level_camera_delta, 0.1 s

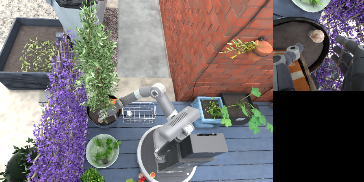R -161 1653 643, -54 83 -12, -75 -54 -39, 83, tips 0 -54 176, 30 51 178, 0 52 178, -30 51 178. Camera 2032, 8 87 49, 100 -9 0

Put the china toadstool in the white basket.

R491517496501500500500t500500500i500500500m500500500r500500500
